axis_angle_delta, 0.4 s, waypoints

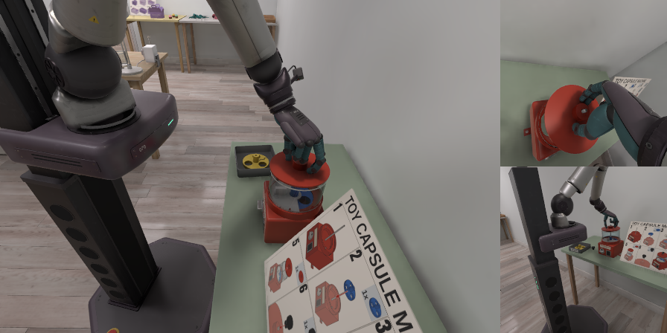R 480 95 949, 2 1 -100, 88 -48 1, 49, tips 15 15 124, 24 79 125, 6 79 126, -10 41 62, -22 40 55. Base. Camera 454 -388 1293, -15 77 -61, 98 22 3

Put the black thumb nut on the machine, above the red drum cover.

position: -0.2 0.3 3.3; rotation: -0.01 0.07 1.00 0.7; gripper: 4.8; thumb: 0.0 0.0 0.0; index: 0.0 0.0 0.0; middle: 0.0 0.0 0.0; ring: 0.0 -0.1 0.4; little: 0.0 -0.1 0.4
